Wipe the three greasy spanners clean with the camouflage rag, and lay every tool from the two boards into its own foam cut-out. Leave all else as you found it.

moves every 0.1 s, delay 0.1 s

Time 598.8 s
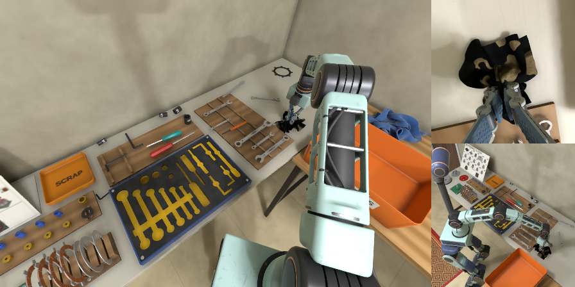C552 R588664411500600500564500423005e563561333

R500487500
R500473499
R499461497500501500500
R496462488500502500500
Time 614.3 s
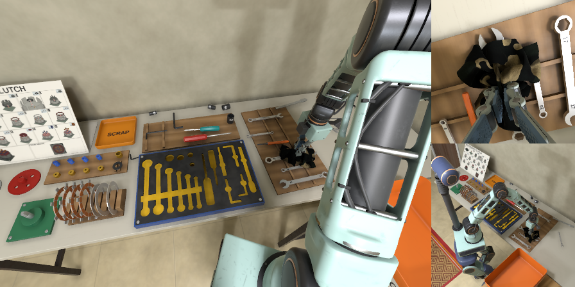C552 R586659365500600500523500403005e557525312

R504486503
R498477511
R493475521
R488484535
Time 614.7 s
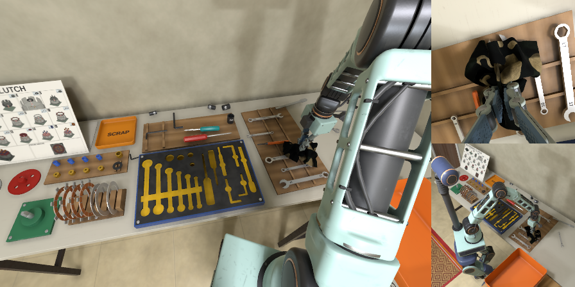C552 R585651370500600500523500403005e555523311

R484493547500501500500
R482499555500501500500
R482500557
R482501557501501500500
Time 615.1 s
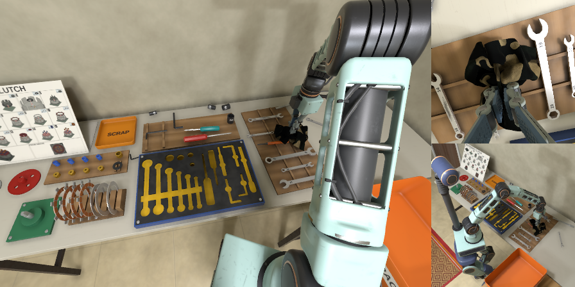C552 R578649392500600499522499402005e551534322

R482501556
R482501554501501500500
R485500549
R488501537
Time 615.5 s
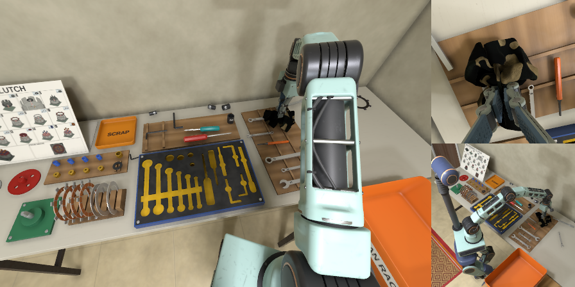C552 R570649414500600498520498402005e550555334

R493501523
R497500511
hold
hold
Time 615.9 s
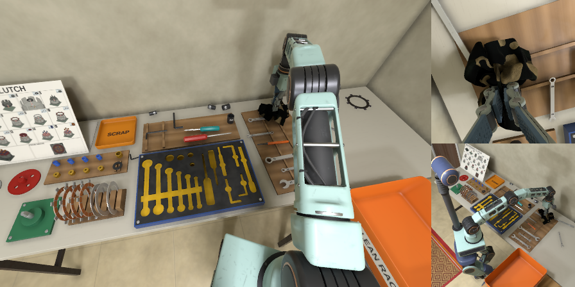C552 R568650420500600499520499402005e551563336

hold
hold
hold
hold
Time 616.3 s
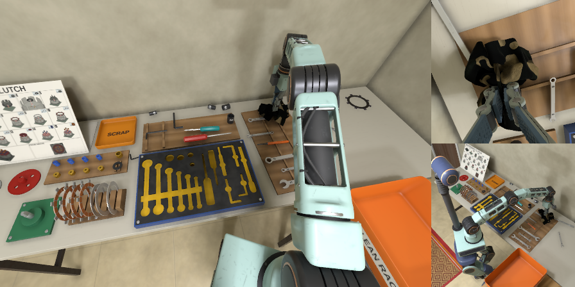C552 R568649420500600499520499402005e551562336

hold
hold
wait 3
R500506500
R500513500
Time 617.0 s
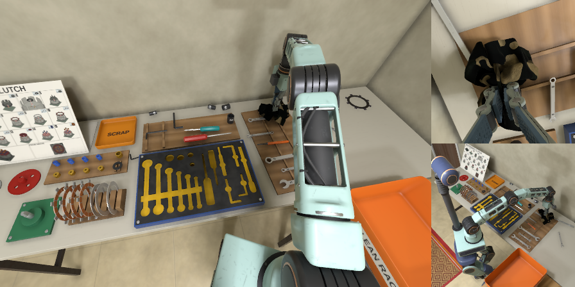C552 R568650420500600500520499402005e551563337

R500520500
R500521501501501500500
R500517501
R499511500
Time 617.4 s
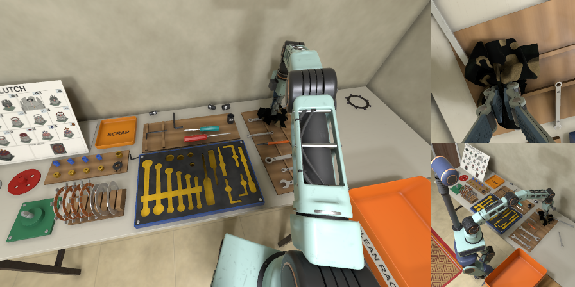C552 R568658420500600500520500402005e551566337

R493505498
R484501497
R474502495
R469502493
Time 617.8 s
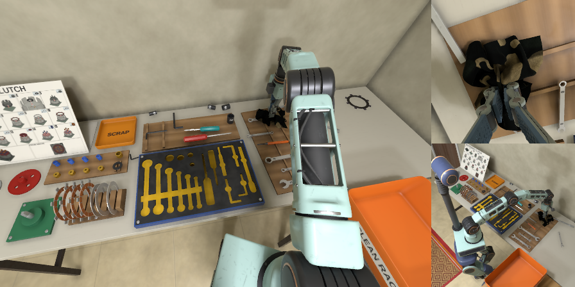C552 R564659420500600500520500402005e547563337

R472501494
R480501496
R496502499
R512501502
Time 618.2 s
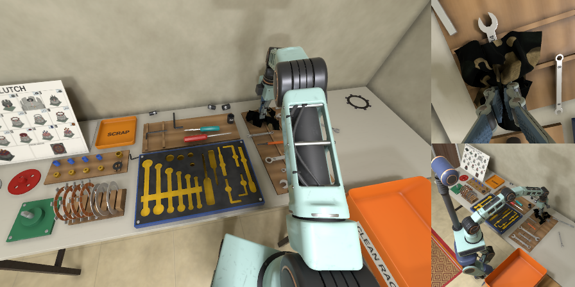C552 R554660418500600500520500402005e542559336

R525501505
R532502506
R529502506
R520502504
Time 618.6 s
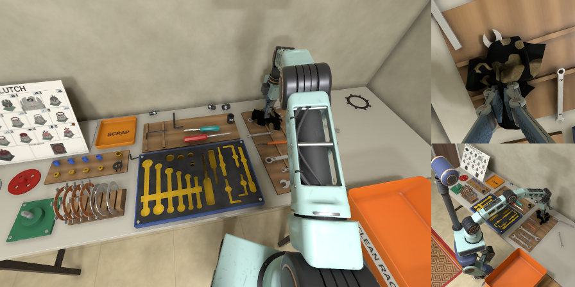C552 R564659420500600500519500402005e549565337

R504501501
R489501498
R475501495
R468502494
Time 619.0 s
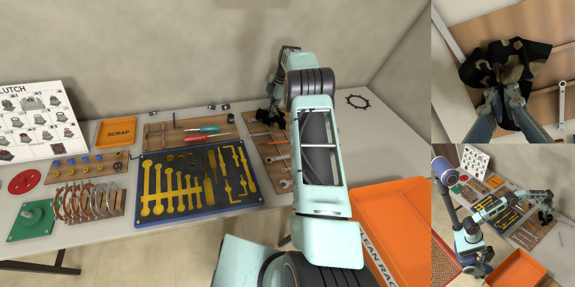C552 R564659420500600500519500402005e547563337

R473502495
R482501496
R497501499
R511501502
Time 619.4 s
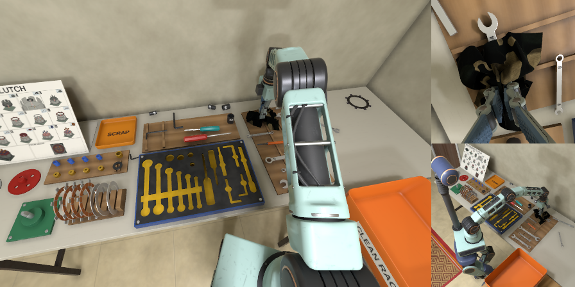C552 R554660418500600500520500402005e542559336

R525501505
R531502506
R528502506
R522500504
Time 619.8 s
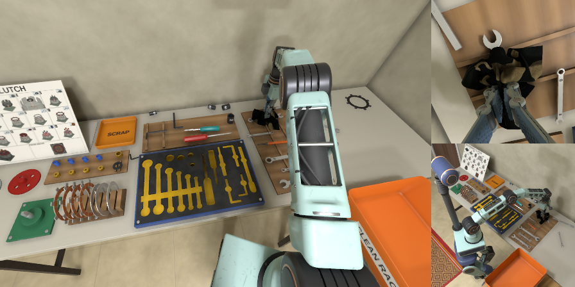C552 R564659420500600500519500402005e549565337

R512493502
R506485499
R509477492
R518475483
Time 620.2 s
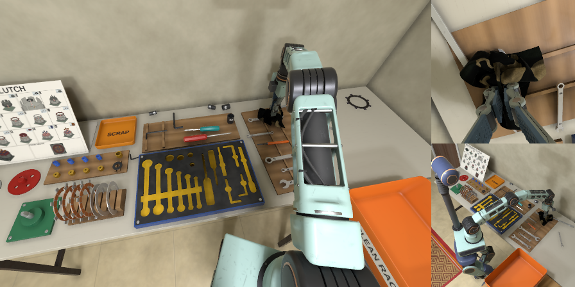C552 R569655420500600500520500402005e551561336

R530481472
R538491464
R543496459
R544497457
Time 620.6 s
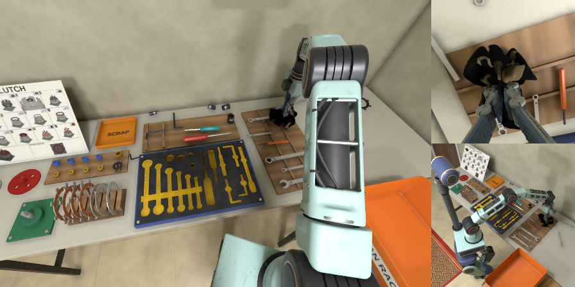C552 R583649407500600501520501402005e556545328

R544497456
R543497457
R543497458
R544498458
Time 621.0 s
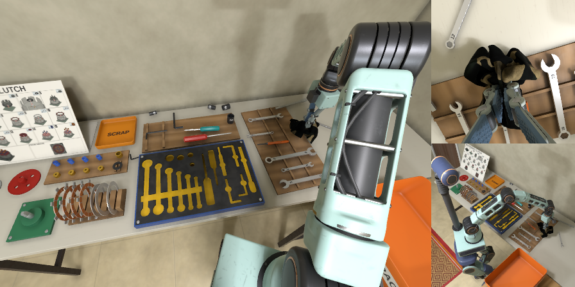C552 R602647388500600501520501402005e565535319

R544498458
R543498459
R542497460
R537497464
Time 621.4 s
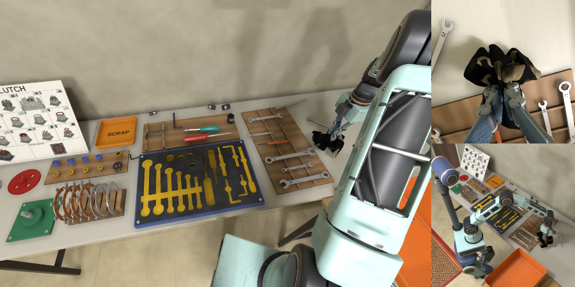C552 R621647370500600501520501402005e574531311

R528498472
R517499484
R508500493
hold
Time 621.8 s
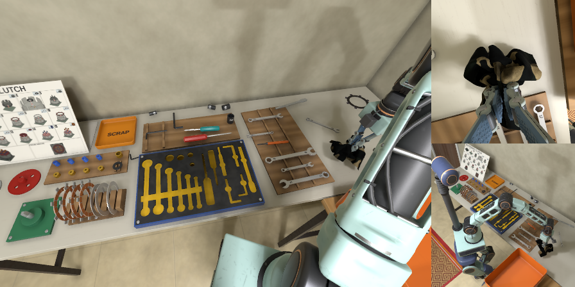C552 R632646360500600500520500402005e578530307

hold
hold
R500500500
hold
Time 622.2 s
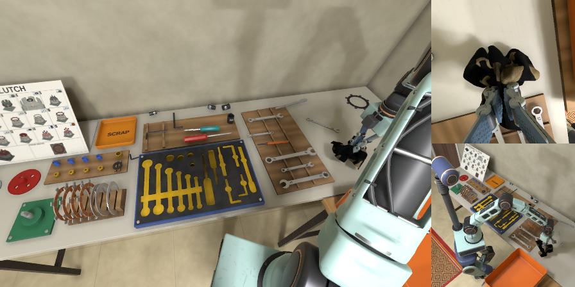C552 R632646359500600500520500402005e578530307

hold
hold
hold
hold
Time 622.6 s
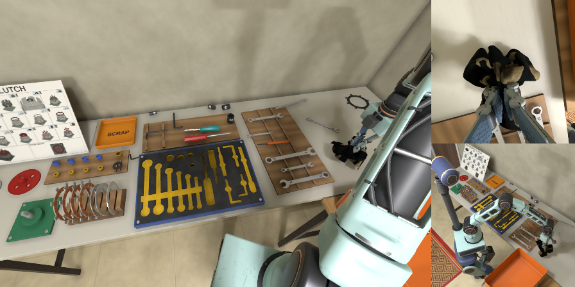C552 R632646359500600500520500402005e578530307

hold
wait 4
R500506500
R500513500
R500523500
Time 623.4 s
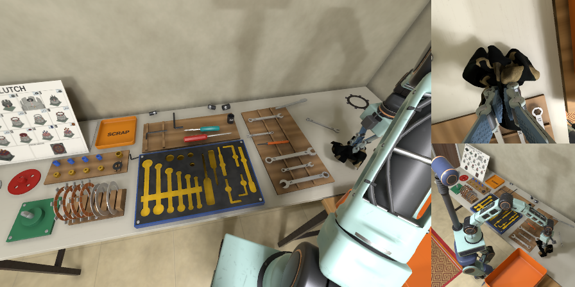C552 R632648359500600500520500402005e578531308

R500529500
R500528500
R500523500
R500515500
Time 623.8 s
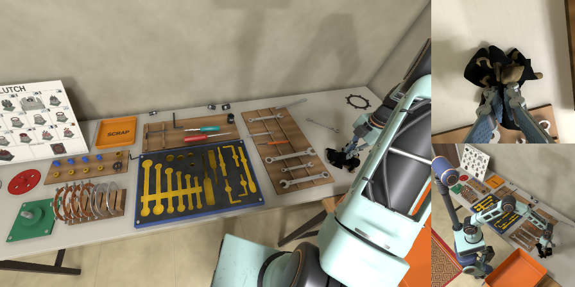C552 R632660359500600500520500402005e581536312

R500508500500500500540
R499504500500500500540
R500501500500500500540
R500500500500500500540
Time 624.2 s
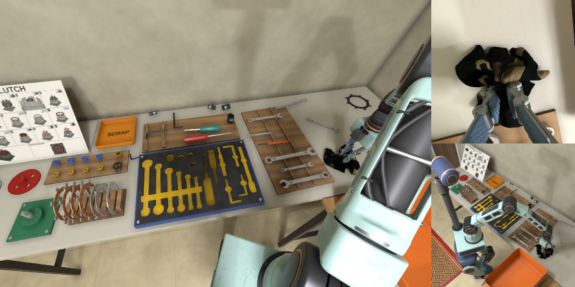C552 R632662359500600500520500402024e582538312

R500500500500500500540
R500500500500500500533
hold
hold
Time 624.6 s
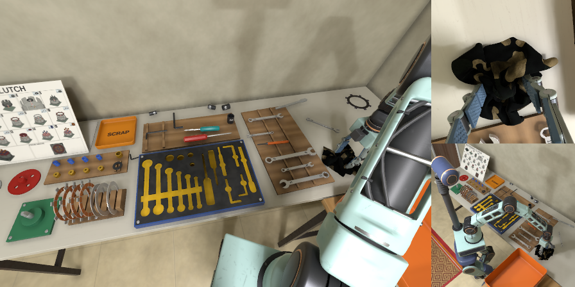C552 R632662359500600500520500402070e582538312

R500499500500500500474
R500492500
R500483500
R498470500
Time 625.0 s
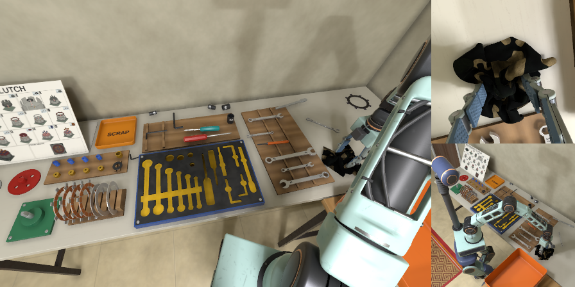C552 R632659359500600500520500402052e581536311

R494462500
R483468497500499500500
R470481493
R455492491500499500500
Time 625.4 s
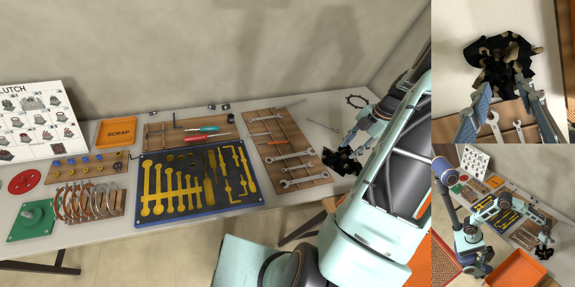C552 R625646358500600500521500402044e574526306

R444497489
R441500488499499501500
R440500488499498501500
R443500489
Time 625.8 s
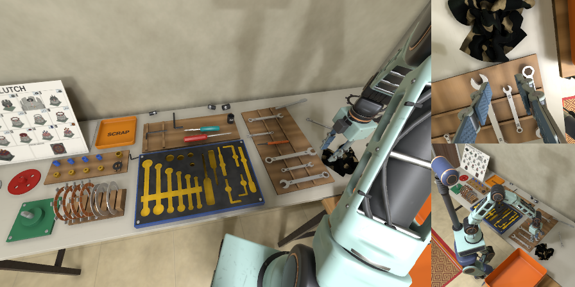C552 R600645353500600500523500403044e561516300

R448501490
R463504492
R479506496
R491505498
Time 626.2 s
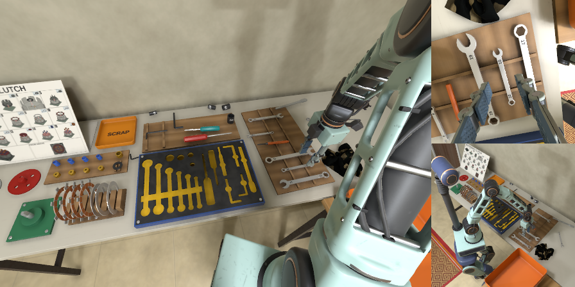C552 R583647350501600500523500403044e553513297

hold
R500500500
hold
R500501500500500500478
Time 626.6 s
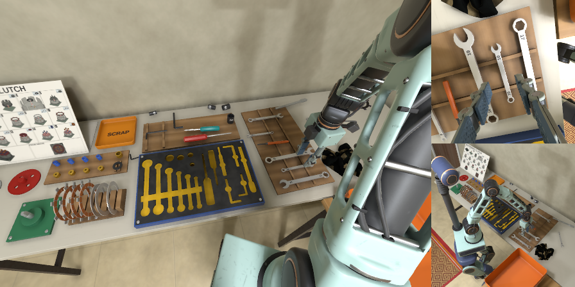C552 R582647349500600500523500403044e553513297

R500507500
R500514500
R501521500
R501525499
